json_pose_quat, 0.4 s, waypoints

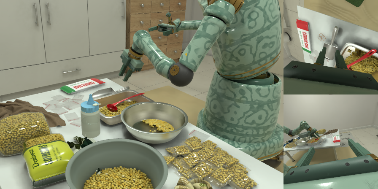R 470 -428 243, 59 80 -7, 81 -59 2, 110. L 597 83 113, 43 -13 -90, -66 63 -41, 30. Camera 393 1298 559, 9 -91 -40, -99 -11 3
{"right": {"position": [0.470, -0.428, 0.243], "rotation": [0.300, -0.649, -0.337, -0.612], "gripper": 0.110}, "left": {"position": [0.597, 0.083, 0.113], "rotation": [0.172, -0.400, 0.887, -0.151], "gripper": 0.030}}

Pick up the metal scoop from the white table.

{"left": {"position": [0.620, 0.071, 0.039], "rotation": [0.171, -0.401, 0.887, -0.152]}}
